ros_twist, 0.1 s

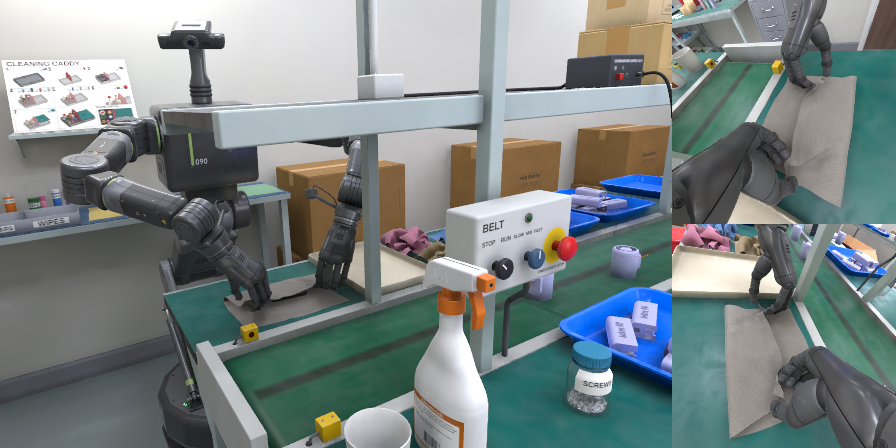R 552 -93 33, -35 3 -94, 60 77 -20, 26, tips 15 26 125, 21 67 125, 4 67 125, -13 68 121, -28 69 109. L 557 102 32, -35 -3 -94, -67 70 23, 26, tips 15 -26 124, 21 -68 125, 4 -67 125, -13 -68 122, -27 -70 110. Base. Camera 1483 -398 461, -83 48 -27, 51 86 -5

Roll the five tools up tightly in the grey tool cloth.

right_twist: {linear: {x: 0.000, y: 0.000, z: 0.060}, angular: {x: 0.00, y: 0.00, z: 0.00}}
right_gripper: {position: 0.026}
right_thumb: {thumb_x: 0.000, thumb_y: 0.000, thumb_z: 0.000}
right_index: {index_x: 0.000, index_y: 0.000, index_z: 0.000}
right_middle: {middle_x: 0.000, middle_y: 0.000, middle_z: 0.000}
right_ring: {ring_x: 0.000, ring_y: 0.000, ring_z: 0.000}
right_little: {little_x: 0.000, little_y: 0.000, little_z: 0.000}
left_twist: {linear: {x: -0.001, y: 0.000, z: 0.069}, angular: {x: 0.00, y: 0.00, z: 0.00}}
left_gripper: {position: 0.026}
left_thumb: {thumb_x: 0.000, thumb_y: 0.000, thumb_z: 0.000}
left_index: {index_x: 0.000, index_y: 0.000, index_z: 0.000}
left_middle: {middle_x: 0.000, middle_y: 0.000, middle_z: 0.000}
left_ring: {ring_x: 0.000, ring_y: 0.000, ring_z: 0.000}
left_little: {little_x: 0.000, little_y: 0.000, little_z: 0.000}
cmd_vel: {linear: {x: 0.000, y: 0.000}, angular: {z: 0.00}}
